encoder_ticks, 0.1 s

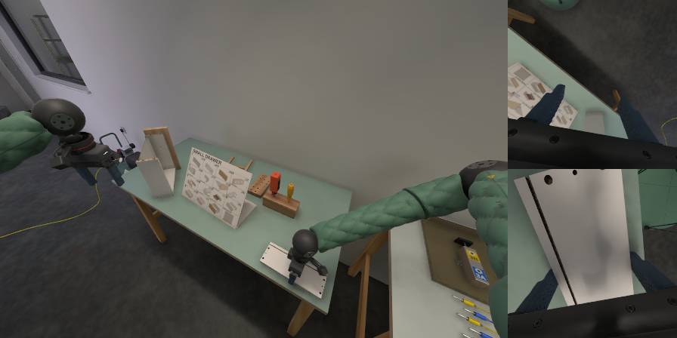R joints 81 45 -129 128 -127 61 -143, 464 -175 21, 0 0 -100, -85 53 0, 100. L joints 39 77 -27 127 90 -106 42, 562 463 423, 0 -1 -100, 3 100 -1, 79. Torso joints 830. Base. Camera 147 2 802, 78 0 -62, 0 -100 0
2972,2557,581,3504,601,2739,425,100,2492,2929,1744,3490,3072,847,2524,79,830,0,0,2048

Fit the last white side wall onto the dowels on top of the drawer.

2995,2565,589,3526,624,2754,420,90,2496,2903,1747,3478,3088,858,2465,108,831,0,0,2048
